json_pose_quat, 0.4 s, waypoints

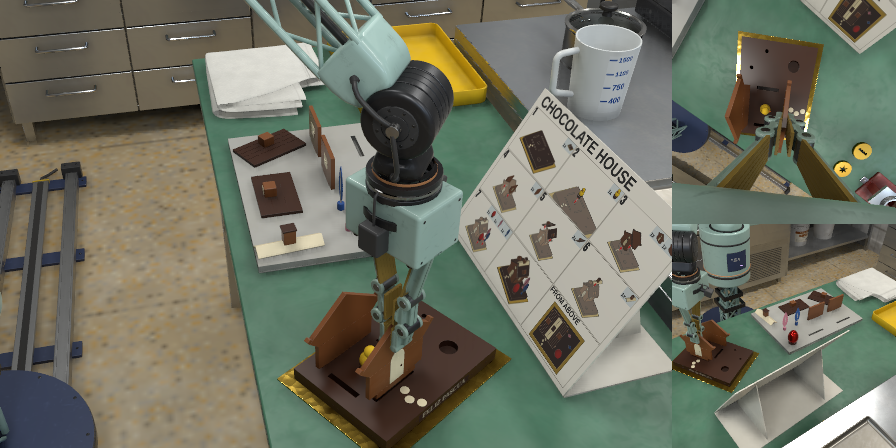R 766 -508 134, 0 0 -100, 52 -85 0, 7. Camera 512 -1253 909, 18 78 -61, 97 -23 0
{"arm": {"position": [0.766, -0.508, 0.134], "rotation": [0.001, 0.962, 0.272, 0.002], "gripper": 0.007}}

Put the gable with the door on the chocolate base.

{"arm": {"position": [0.767, -0.508, 0.125], "rotation": [0.001, 0.962, 0.272, 0.003], "gripper": 0.005}}
